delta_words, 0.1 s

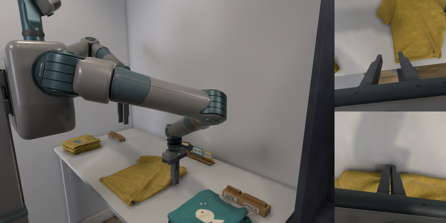R 27 567 947, 0 100 0, -69 0 -72, 4. L -243 304 1122, -4 100 -4, 67 0 -75, 44. Base. Camera 582, 0 22 98, 100 2 0

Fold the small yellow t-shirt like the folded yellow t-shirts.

R right 8 up 4 near 6 cw 1 open 2 L right 0 open 1 B500500500
